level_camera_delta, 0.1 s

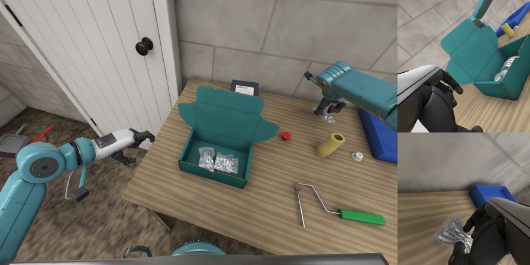R 496 499 468, 0 100 0, 98 0 20, 11, tips 18 28 107, 17 66 108, 6 43 71. L -166 436 263, 32 90 28, -68 43 -59, 44, tips 15 -7 120, 14 -88 120, 6 -43 75. Base. Head -1 53. Camera 558, 0 80 60, 100 0 0

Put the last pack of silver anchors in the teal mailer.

R489490502500495501498t500502499i500498499m500500500 L500500500500500500501t500500499m500500500 B500500500 E501500
